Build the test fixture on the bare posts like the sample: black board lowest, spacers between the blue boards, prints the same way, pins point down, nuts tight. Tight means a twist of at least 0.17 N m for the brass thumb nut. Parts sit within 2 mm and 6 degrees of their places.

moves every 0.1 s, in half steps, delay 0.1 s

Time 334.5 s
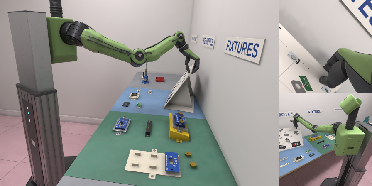C518 R583556534497599486599500484003t517534624i522552626m504552625r487551622e498536514

hold
R498500498
hold
R498500498498498498500
R497502496496496499500
R495502495494494499500
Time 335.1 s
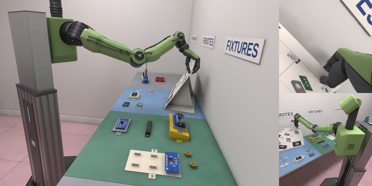C518 R582555533498599484599500485002t516535624i522552626m504552625r488551622e498536513

R495502495492492499500
R495502493490490500500
R495502493490490500500
R495502493492492499500
R495504493492492499500
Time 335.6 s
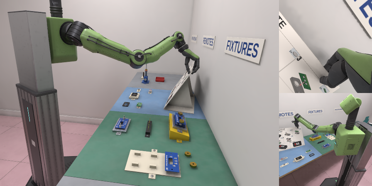C518 R581555531499597478600499492003t516534625i522553626m504552625r488550622e498537511

R495504493492490499500
R495504493490490500500
R495504493490490500500
R495504493492492501500
R495504495492492501500t495511496i499489496
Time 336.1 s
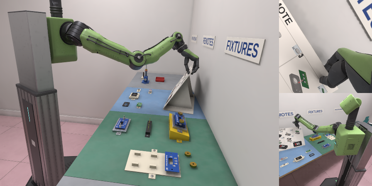C518 R581555529500596471600499498004t517534625i522555627m504552625r488550622e497538510

R495504495492490499500
R495504495492492499500
R497506496494494499500
hold
hold
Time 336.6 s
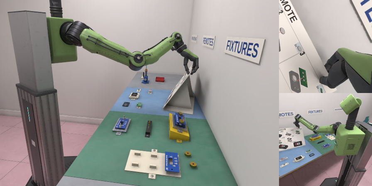C518 R580555528501594467600500503004t517534624i522555627m504552625r488550621e497539509

R500500500500500500500
hold
hold
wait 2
R500500500500500500500
hold
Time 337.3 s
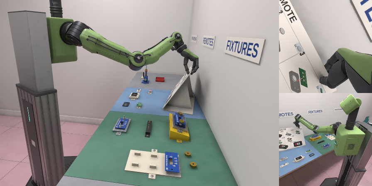C518 R580555528501594467600500502004t517534624i522554626m504552625r488550621e497539509

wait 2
Rt496508498i498491497
Rt499503499i499497499r500499500
Rt500499500i500501500m500501500r500501500
Rt500498500i501502500m500503500r500502500
Rt500497500i501503500m500504500r500504500
Rt500496500i500504500m500505500r500505500
Rt499488500i500516500m500513501r500517501
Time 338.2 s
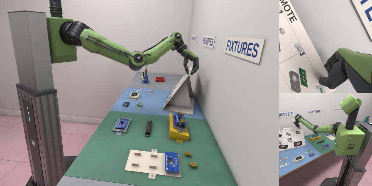C518 R580555528500594467600500502010t517531625i522557626m504555624r488552621e497539509

Rm500514501r500514500
Rt499495500i499509499
Rt499501500m500505500r500506500
hold
hold
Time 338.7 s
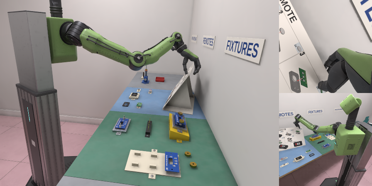C518 R580555528501594467600500502032t515522625i521570626m504570625r488569622e497539509

hold
Rr500501500
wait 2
R510482498502498500500
R522464498506498499500
R526448497508498499500
R518442497508500501500
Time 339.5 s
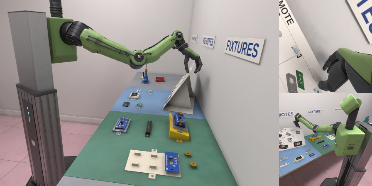C518 R583551528501595469600500503032t515523625i521570626m504570625r488571622e499534511

R500428498508500501500
R479422506506502499500
R458434526508504497500
R443456547511508494500
R434480562514512489500
